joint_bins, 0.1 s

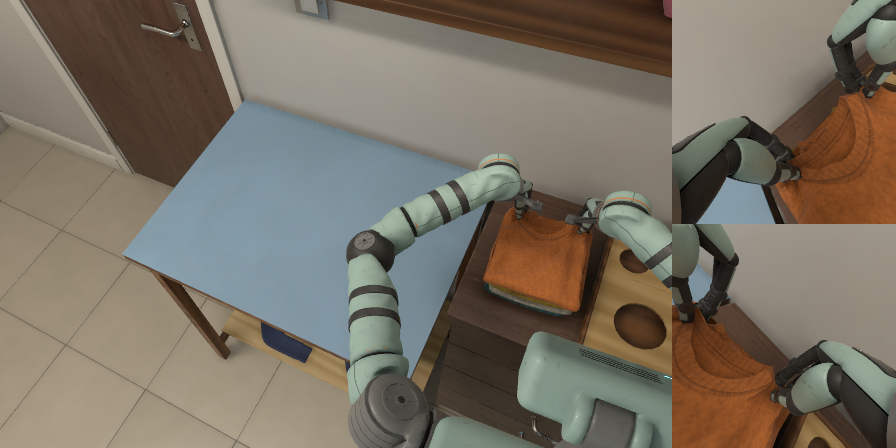R joints 93 28 -59 68 82 -88 83, 667 8 96, -10 13 -99, 99 7 -9, 0, tips 12 37 103, 18 44 105, 1 43 105. L joints 84 49 -55 77 94 -81 65, 665 134 96, -16 -19 -97, -98 14 14, 0, tips 13 -34 106, 18 -47 106, 5 -46 106. Torso joints 160. Base. Camera -82 149 1125, 47 29 -83, 40 -91 -10

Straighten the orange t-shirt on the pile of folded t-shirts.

128 128 128 127 127 129 127 0 128 128 128 128 128 128 128 128 128 128 127 128 127 128 128 127 0 128 128 128 128 128 128 128 128 128 128 128 128 128
